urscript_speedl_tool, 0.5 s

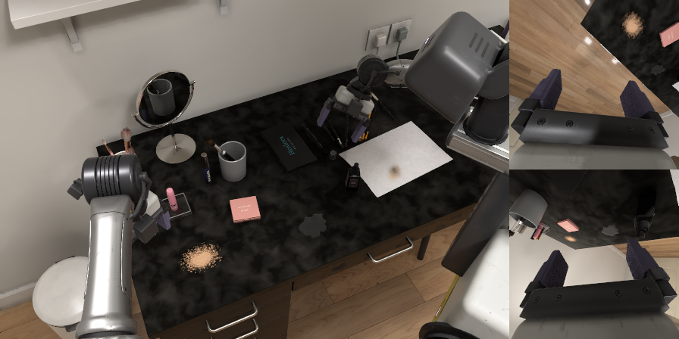R 206 888 855, -43 81 -39, 90 37 -23, 94. L -215 695 405, 0 100 0, 60 0 80, 94. Base. Camera 1809, -2 78 63, 100 2 0

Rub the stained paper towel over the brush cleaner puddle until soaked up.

speedl(in_tool([0.015, 0.127, -0.046, -0.42, 0.26, -0.49]), a=5) # right
rq_move(1) # right
speedl(in_tool([0.000, 0.000, 0.000, 0.00, 0.00, 0.00]), a=5) # left
rq_move(0) # left
set_base([0.000, 0.000, 0.000])
